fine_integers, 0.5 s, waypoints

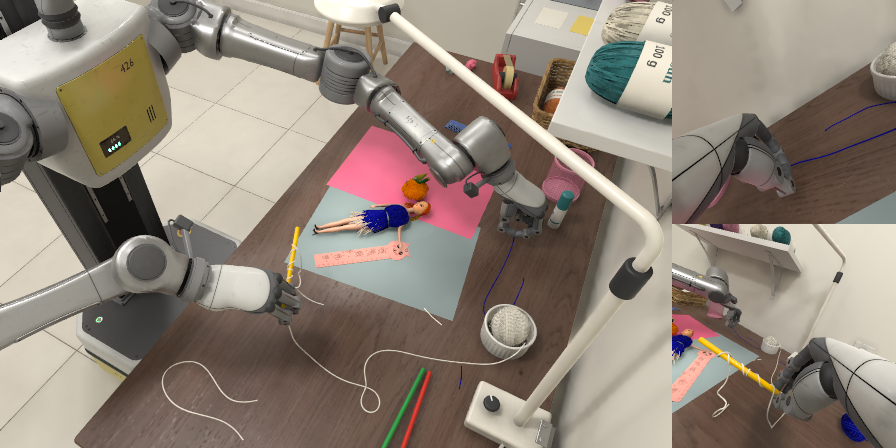R 620 -187 128, 24 34 -91, 92 23 33, 3, tips 17 41 134, 25 60 135, 7 61 135, -11 56 132. L 913 237 28, 5 1 -100, -99 -13 -5, 0, tips 19 -46 122, 20 -56 122, 7 -48 68, -11 -47 60. Camera 904 -530 833, -31 58 -76, 88 48 0
61976,-18652,12803,-18172,-24562,-6701,303,1699,4105,13406,2471,6001,13511,694,6056,13500,-1142,5556,13168,91319,23668,2768,-23386,20416,-444,0,1899,-4618,12157,2008,-5578,12225,722,-4829,6823,-1062,-4670,6037

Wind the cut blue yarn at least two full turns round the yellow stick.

61975,-18646,12795,-18173,-24592,-6724,0,1199,5507,12905,2375,5164,13225,623,5511,13337,-1143,5553,13170,91301,23628,3981,-23397,20396,-505,0,2142,-6959,10876,2461,-3436,10762,719,-4780,6864,-1060,-4603,6071
